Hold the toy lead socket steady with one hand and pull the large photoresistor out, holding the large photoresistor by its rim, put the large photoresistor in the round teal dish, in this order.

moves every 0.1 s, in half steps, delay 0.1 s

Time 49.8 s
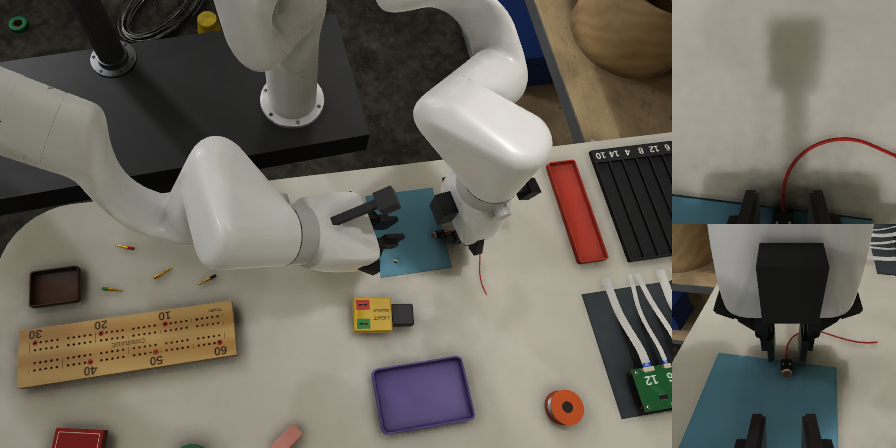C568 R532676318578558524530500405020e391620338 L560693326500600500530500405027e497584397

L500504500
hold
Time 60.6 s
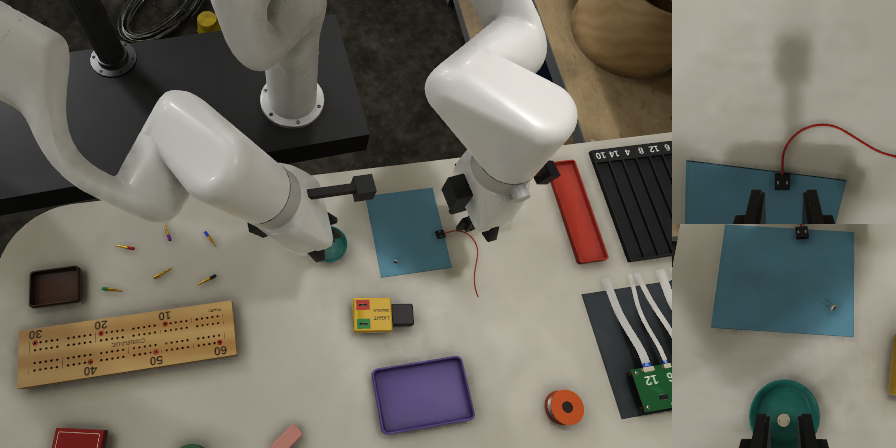C568 R509673319543590510522500403015e384606352 L562675326500600499530499405021e492584402

R498486500 L504486501
L502494500
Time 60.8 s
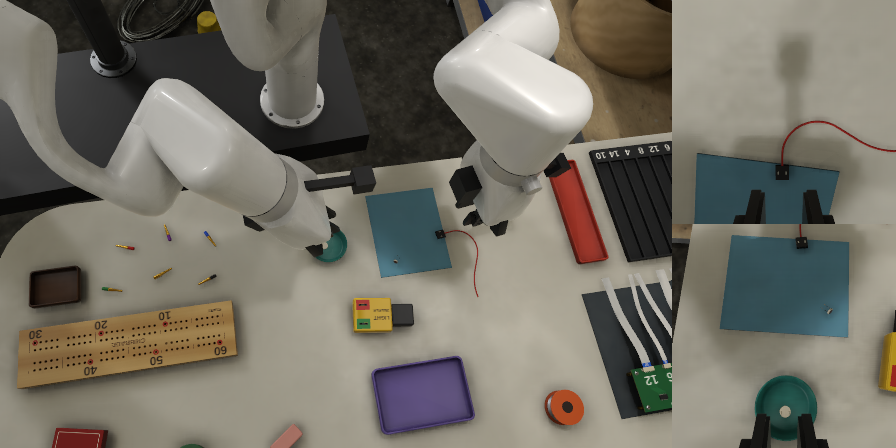C568 R509671319543590510522500403015e384606352 L562673326500600500530499405021e492584402

hold
hold
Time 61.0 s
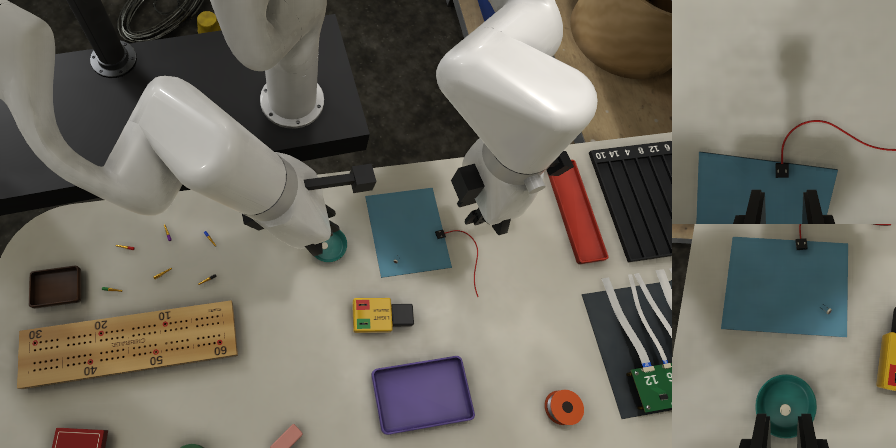C568 R508670319543590510522500403015e384606352 L563672326500600500530500405021e492584402

hold
hold
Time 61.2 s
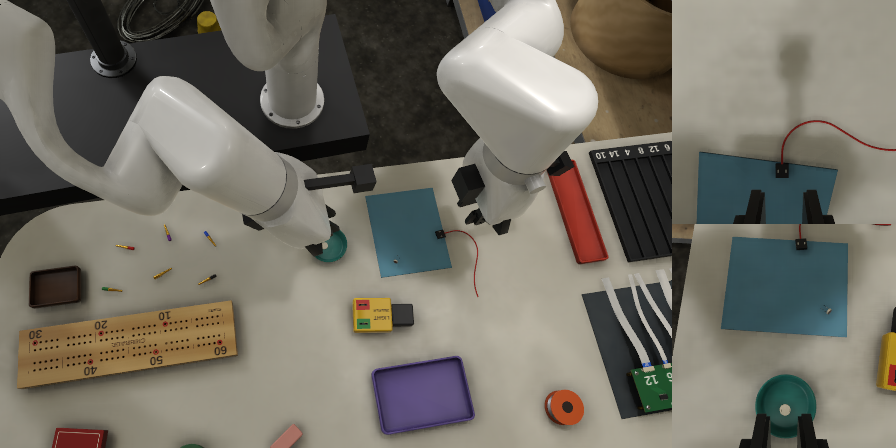C568 R508670319543590510522500403015e384606352 L563672326500600500530500405021e492584402

hold
hold
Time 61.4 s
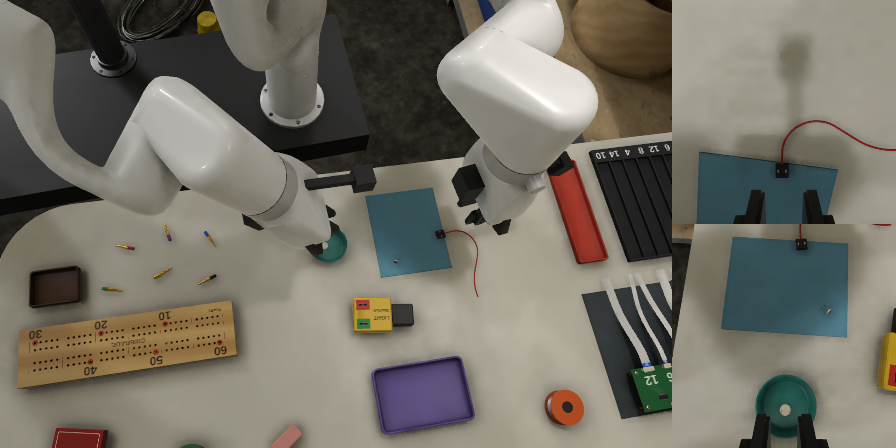C568 R508670319543590510522500403015e384606352 L563672326500600500530500405021e492584402

hold
hold
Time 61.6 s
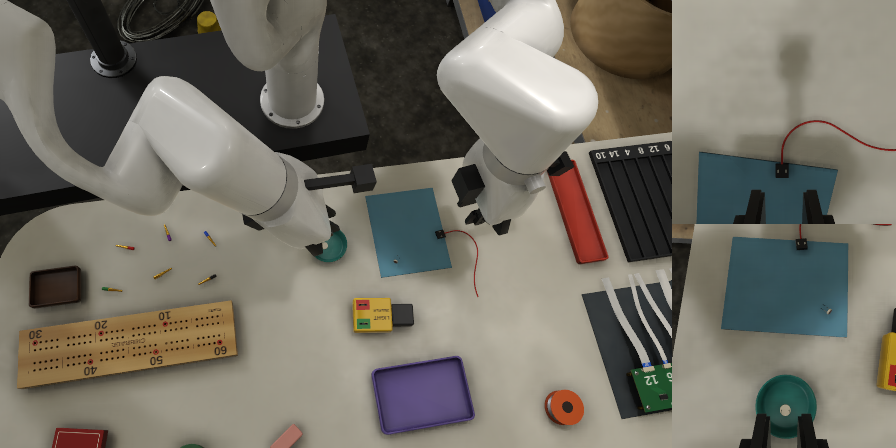C568 R508670319543590510522500403015e384606352 L563672326500600500530500405021e492584402

hold
hold
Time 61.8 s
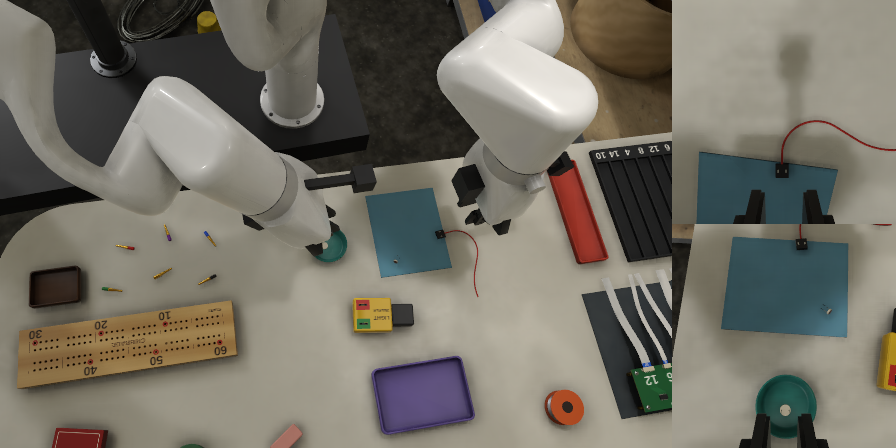C568 R508670319543590510522500403015e384606352 L563672326500600500530500405021e492584402

done
